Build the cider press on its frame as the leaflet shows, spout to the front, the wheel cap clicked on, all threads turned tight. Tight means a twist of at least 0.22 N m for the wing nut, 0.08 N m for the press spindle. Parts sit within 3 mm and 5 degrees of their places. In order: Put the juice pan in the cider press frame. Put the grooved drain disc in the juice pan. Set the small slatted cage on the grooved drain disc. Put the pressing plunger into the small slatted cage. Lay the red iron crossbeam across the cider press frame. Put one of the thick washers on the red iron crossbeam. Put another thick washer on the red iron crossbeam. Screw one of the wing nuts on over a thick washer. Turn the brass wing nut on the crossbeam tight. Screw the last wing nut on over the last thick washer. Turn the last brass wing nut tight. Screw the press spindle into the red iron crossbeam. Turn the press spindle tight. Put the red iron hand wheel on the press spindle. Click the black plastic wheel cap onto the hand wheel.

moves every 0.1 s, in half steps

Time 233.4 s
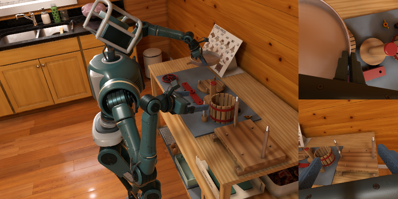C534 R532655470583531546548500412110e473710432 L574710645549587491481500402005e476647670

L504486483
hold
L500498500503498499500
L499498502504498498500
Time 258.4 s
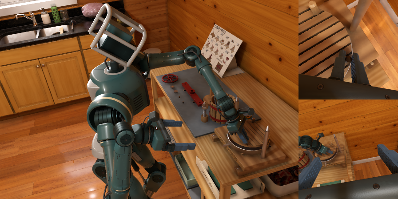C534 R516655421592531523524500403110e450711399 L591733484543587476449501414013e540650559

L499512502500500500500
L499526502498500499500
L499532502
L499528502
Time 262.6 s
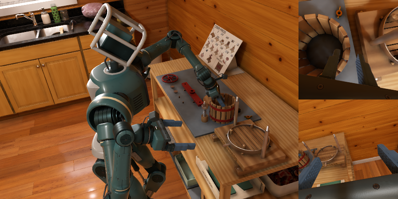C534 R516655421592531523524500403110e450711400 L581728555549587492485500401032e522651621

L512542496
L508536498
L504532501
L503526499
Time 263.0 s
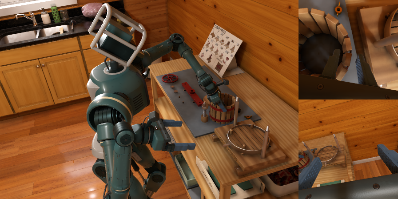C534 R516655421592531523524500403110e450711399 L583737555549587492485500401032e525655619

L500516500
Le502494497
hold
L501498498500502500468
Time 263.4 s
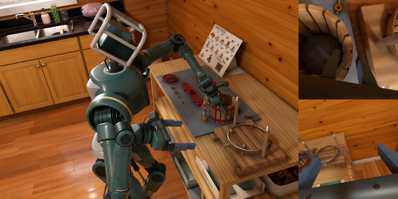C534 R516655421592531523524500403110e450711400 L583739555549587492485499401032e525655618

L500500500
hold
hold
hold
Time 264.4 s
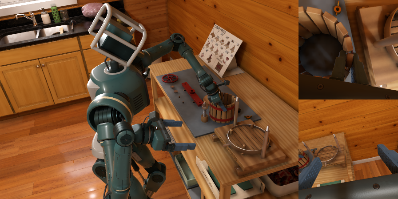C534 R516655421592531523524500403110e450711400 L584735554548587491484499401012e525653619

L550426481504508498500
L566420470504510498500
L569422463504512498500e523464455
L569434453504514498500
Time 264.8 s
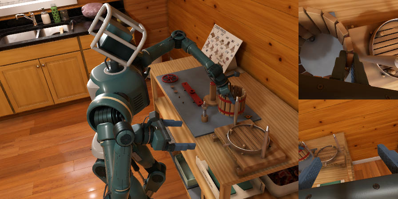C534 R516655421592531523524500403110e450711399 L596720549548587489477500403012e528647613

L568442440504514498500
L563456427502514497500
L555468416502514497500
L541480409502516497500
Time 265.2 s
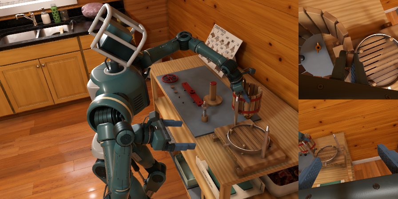C534 R516655421592531523524500403110e450710399 L609712536547587485469501405012e535646598

L526488406504514498500
L511492417504512498500
L498492428502510497500
L484492428502510497500e507494451
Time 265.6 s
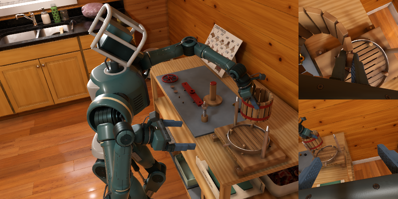C534 R516655421592531523524500403110e450710399 L613710516546587481458502409012e540647584

L471492419501512498500e505490450
L455494411503512499500e502490451
L442496414504512498500e501490457
L436504424504512498500e499488463
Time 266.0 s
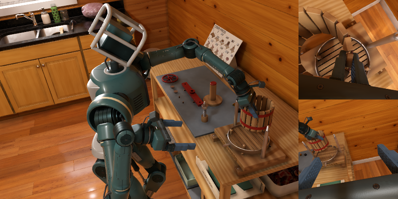C534 R516655421592531523524500403110e450711399 L604709498544587478451502413012e541646574

L438510438501510498500e498488472
L450512456501506498500e499492477
L467510475503504499500e500498483
L482504488e498496492
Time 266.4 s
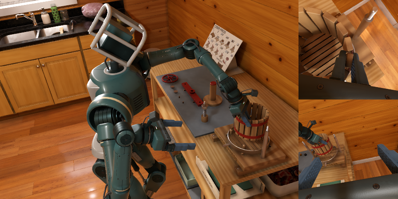C534 R516655421592531523524500403110e450711399 L594712488543587475446503416012e540645569

hold
hold
hold
L501510503
L502524504500502500500
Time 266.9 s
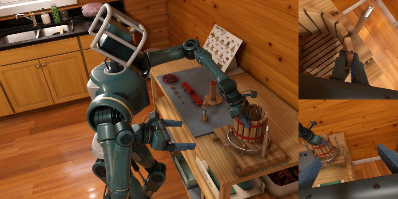C534 R516655421592531523524500403110e450711399 L593713488543587475446502416012e540645569

L501528503
L501524503
L499522502503500499500
L500524500
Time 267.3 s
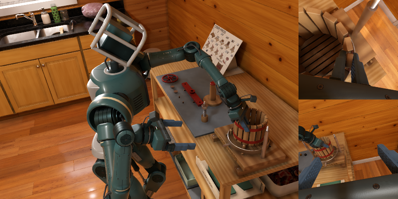C534 R516655421592531523524500403110e450711399 L593719488541587474445501416012e541649569

L500522500
L499520502
L499510502
hold
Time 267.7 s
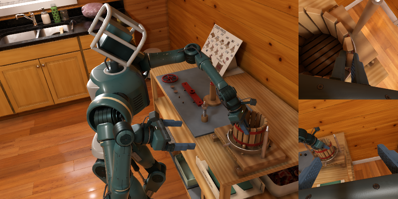C534 R516655421592531523524500403110e450710399 L593723488541587474445502416012e541651568

hold
L500506500500500500515
hold
hold
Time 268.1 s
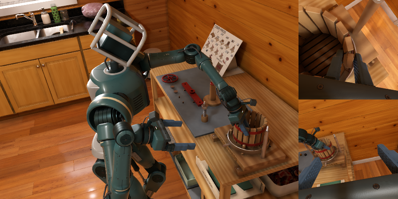C534 R516655421592531523524500403110e450711399 L593724488541587474445501416027e541651568

hold
hold
hold
L500480500
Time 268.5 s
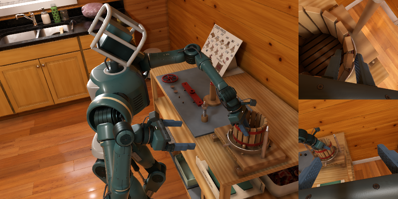C534 R516655421592531523524500403110e450711399 L593723488541587474445502416027e541651568

L499460502500498500535
L494446513
L484450527500496500500
L473454554500490500500
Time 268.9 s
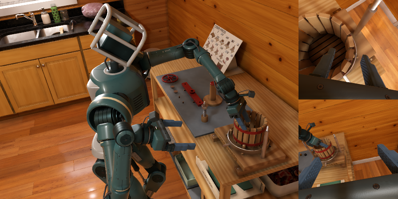C534 R516655421592531523524500403110e450711399 L591713492542587475447502415056e541645572

L463462579500486500500e483454578
L463472596500482500500e478460585
L467480601499480502500e474470587
L472486607499478502500
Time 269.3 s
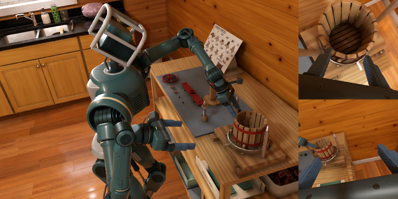C534 R516655421592531523524500403110e450711399 L584707512545587480459501409062e536637589

L479492612500478500500
L485498611500476500500
L489504611502474501500
L492508611502474501500e459504574
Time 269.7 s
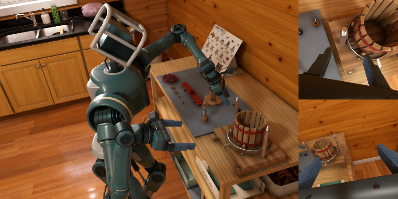C534 R516655421592531523524500403110e450711399 L581706535548587489476501403062e529637607

L495510610500474500500e456508571
L497512610500474500500e454518570
L496516611499474502500e450524570
L496516609499476502500e449532564
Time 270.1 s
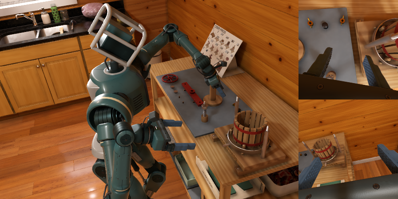C534 R516655421592531523524500403110e450711399 L580709559549587497494500400062e519640623

L495518610500476500500e445542562
L495518610502476501500
L494518608500476500500
L495516596500478500500
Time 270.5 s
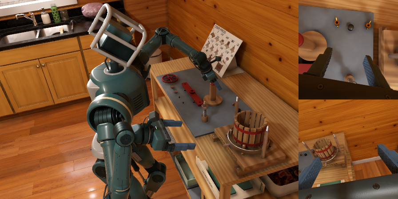C534 R516655421592531523524500403110e450711399 L579713582549587505511500401062e506648635

L495516581500482500500
L494514579500484500500
L495514581503486499500
L495516589503486499500
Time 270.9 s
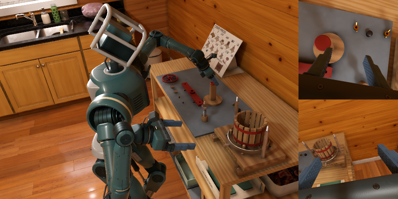C534 R516655421592531523524500403110e450711399 L578715599549587512522501403062e496654641

L494516586500486500500
L496512570500488500500
L497508547500494500500
L499504523
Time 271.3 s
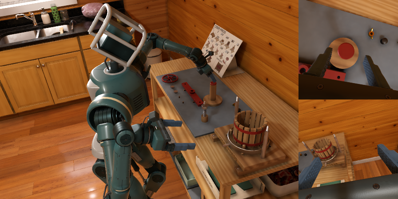C534 R516655421592531523524500403110e450711399 L577718612548587515529500404062e488658644

L500502507
hold
hold
L506514502
L512530504500498500500
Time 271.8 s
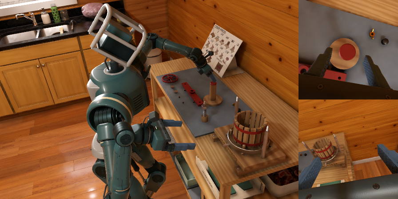C534 R516655421592531523524500403110e450711399 L577719612548587514529500404062e488659645

L518544505
L519548504
L514544505
L508538503
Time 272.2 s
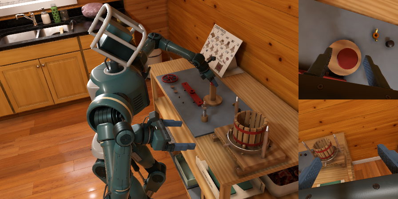C534 R516655421592531523524500403110e450711399 L581728613547587515530500404062e493658643

L503532502
L503528499
L502516501
hold
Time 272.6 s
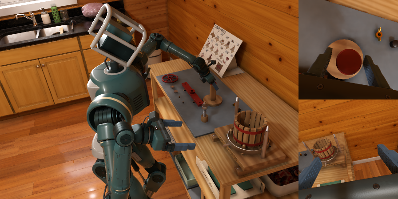C534 R516655421592531523524500403110e450711399 L582734613547587515530500404062e495658642

hold
L498500499500500500460
L500500500500500500460
L500500500500500500460
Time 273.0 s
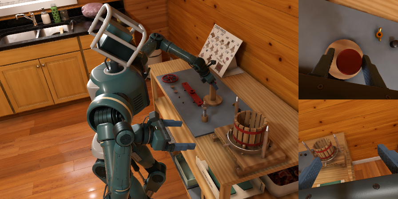C534 R516655421592531523524500403110e450711399 L581734613547587515530500404049e495659642

L500500500500500500460
L500500500500500500460
L500500500500500500490
L500500500500500500490
L500500500500500500490
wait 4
L503480495
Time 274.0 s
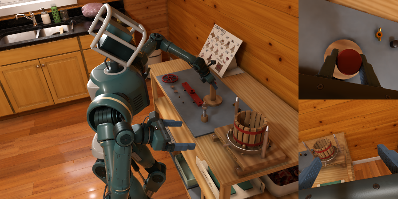C534 R516655421592531523524500403110e450711399 L581734613547587515530500404040e495659642

L509458487500502500500
L527436465499508497500
L539428447501512498500
L551430433500514500500
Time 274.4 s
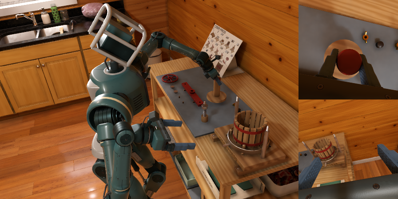C534 R516655421592531523524500403110e450711399 L587721605548587512524500403040e498656640

L555434426500514500500
L556440422498516499500
L553444420499518497500
L553444415499520497500
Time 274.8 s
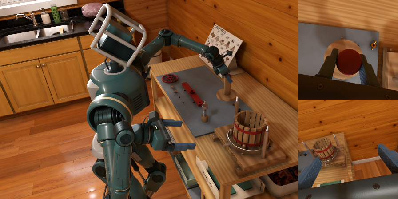C534 R516655421592531523524500403110e450710399 L599710589549587506512500401040e511650632

L551448416501520498500
L549450415500520500500
L546450412500520500500
L543448409501522498500
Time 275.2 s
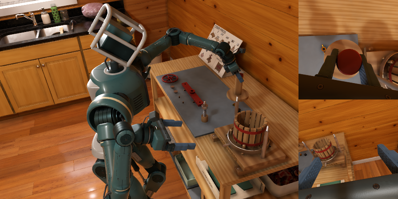C534 R516655421592531523524500403110e450710399 L609699570549587499497500400040e522646620

L537450407501522498500
L532452403498522499500e539476432
L527452404498520499500
L521452403499520497500
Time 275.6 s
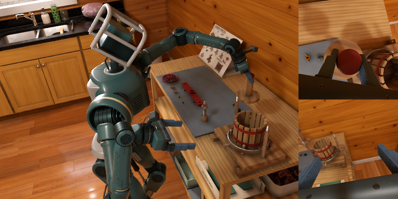C534 R516655421592531523524500403110e450710399 L616690550549587491481500402040e531641606

L513454400501520498500
L504458399500520500500
L496464400500518500500
L488474414500516500500
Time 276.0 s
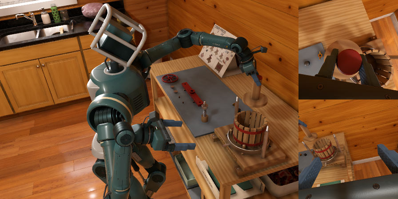C534 R516655421592531523524500403110e450710399 L617682529547587485468500405040e536638591

L482482424498514499500
L474492429498512499500
L466500423500512500500
L455510421500512500500
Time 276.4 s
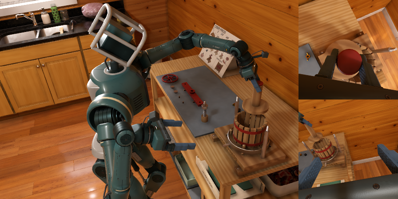C534 R516655421592531523524500403110e450711399 L611681513545587480459500409040e537637583

L452518426500512500500e502492472
L460518446500508500500
L472512466500504500500
L485506483
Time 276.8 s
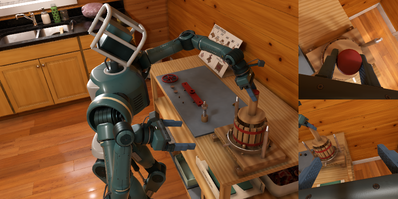C534 R516655421592531523524500403110e450711399 L603685502544587477455500411040e538636579

L495502494500502500500
hold
hold
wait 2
L498510503
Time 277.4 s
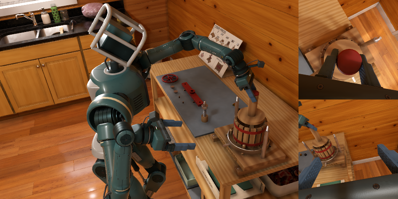C534 R516655421592531523524500403110e450711399 L603685502544587477454500411040e538637578

L497522505
L497530505
L497530501
L498540499
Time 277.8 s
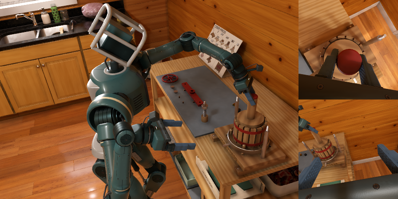C534 R516655421592531523524500403110e450711399 L602691503544587477454500411040e538639580

L500552500
L500562500
L500566500
L500568500
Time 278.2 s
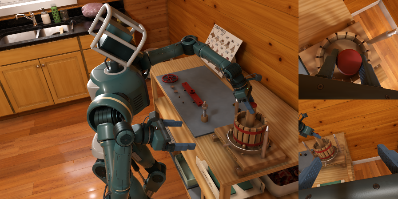C534 R516655421592531523524500403110e450711399 L602704502544587477454500411040e540645580

L500564500
L500550500500498500500
L499538502
L500528500
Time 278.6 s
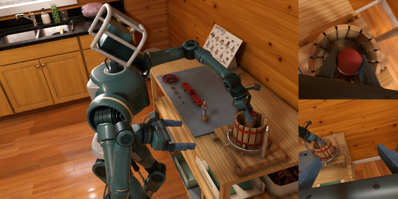C534 R516655421592531523524500403110e450711399 L603715502544587477455500411040e541650579

L500524500
L500512500
hold
hold
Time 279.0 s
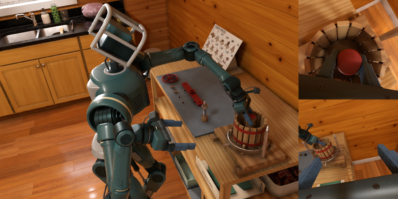C534 R516655421592531523524500403110e450711399 L602719502544587477455500411040e541652579

L500500500500500500515
hold
hold
hold
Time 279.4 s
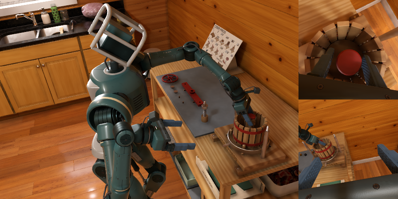C534 R516655421592531523524500403110e450711399 L603718502544587477455500411055e541652579

hold
hold
L499480502
L499458502500500500505
L498442506
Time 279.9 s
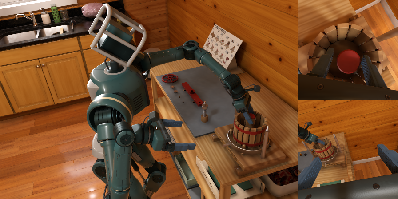C534 R516655421592531523524500403110e450711399 L602715503544587477455500411059e541650579

L494438515e492464519
L488442543502498501500e486460541
L482448568502496501500
L481462574500494500500
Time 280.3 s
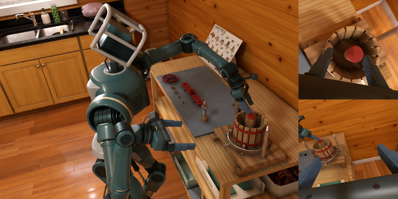C534 R516655421592531523524500403110e450711399 L600702511544587479456500410060e538643588

L481474570499494502500
L477482576501494503500
L472488590501494503500
L468496599502492501500
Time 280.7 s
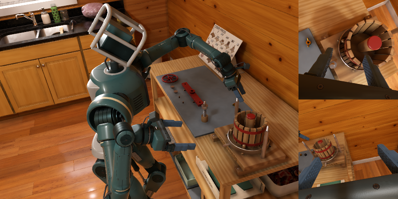C534 R516655421592531523524500403110e450711399 L595698527545587480460500408060e532641603

L465506604502492501500e451502585
L465512604501492503500
L465520604501490503500
L464526602501490503500
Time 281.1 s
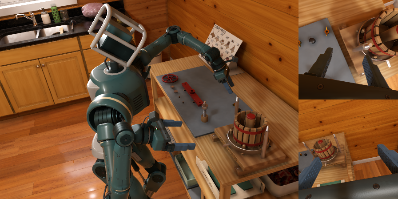C534 R516655421592531523524500403110e450711399 L588700550545588484466500406060e521643621

L464530602501490503500
L465534600502490501500
L464540599502490501500
L463542596501490503500
